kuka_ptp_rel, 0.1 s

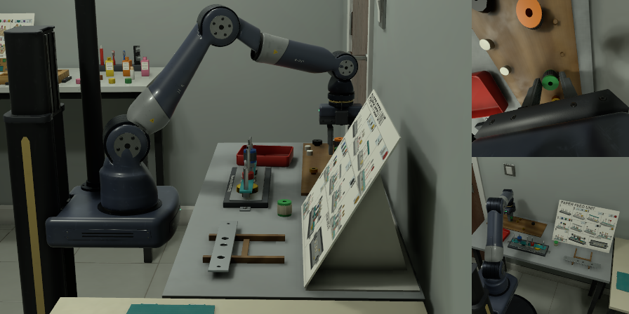R joints -14 46 59 0 75 105, 601 135 33, 0 0 -100, 100 -1 0, 38. Torso joints 340. Base. Camera 464 -1880 570, -7 96 -27, 100 6 -2

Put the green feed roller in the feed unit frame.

PTP_REL {A1 0.03, A2 -0.12, A3 0.20, A4 0.09, A5 -0.27, A6 -0.06}
GRIP(2.6)
